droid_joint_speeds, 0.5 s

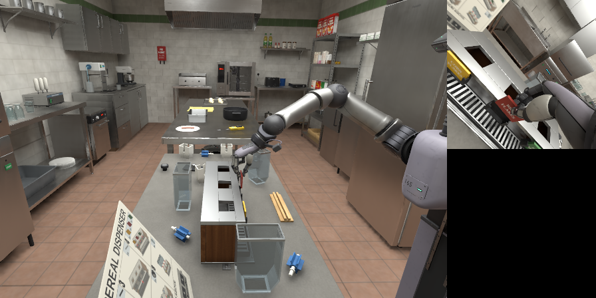R joints 129 29 37 83 -79 -37 48, 638 -144 193, 4 2 -100, 100 1 4, 0, tips 13 34 105, 20 47 105, 6 46 105, -9 36 47. Torso joints 736. Base. Camera 740 656 563, -4 -94 -33, -100 4 2

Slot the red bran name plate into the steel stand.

[-0.05, -0.01, -0.04, -0.01, -0.04, 0.09, 0.05, 1.00, 0.000, 0.000, 0.000, 0.000, 0.000, 0.000, 0.000, 0.000, 0.000, 0.000, 0.000, 0.000, 0.000, 0.000, 0.000, 0.000]
